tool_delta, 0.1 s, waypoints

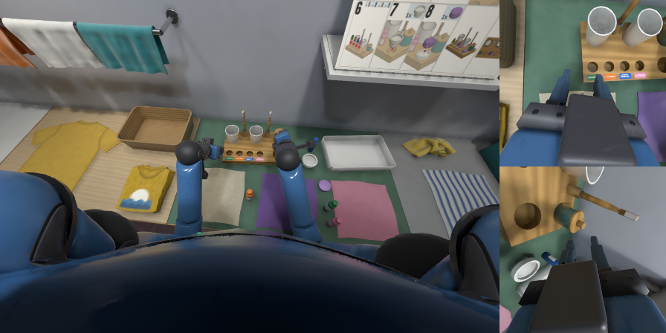R 145 568 450, 12 54 84, -41 -74 53, 30. L -145 590 400, 15 79 60, 97 0 -24, 45. Base. Camera 725, 0 88 47, 100 0 0

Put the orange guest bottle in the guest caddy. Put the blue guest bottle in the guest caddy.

R485492496507504534503 L501501500 B500500500
